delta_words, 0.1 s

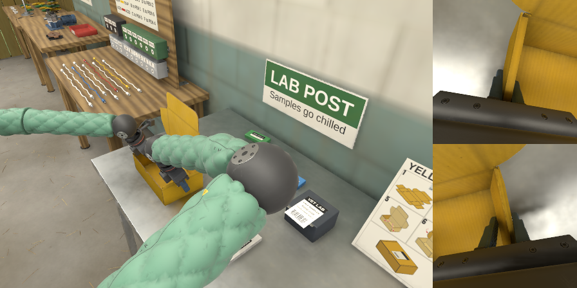R -125 746 780, 27 94 20, 58 0 -81, 28. L -262 764 967, 36 90 26, 59 1 -81, 9. Base. Camera 787, -1 59 81, 100 1 0

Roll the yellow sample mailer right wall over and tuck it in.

R right 6 down 11 near 4 tipaway 3 tipright 5 close 15 L right 3 down 14 away 2 tipaway 2 tipright 2 close 2 B500500500
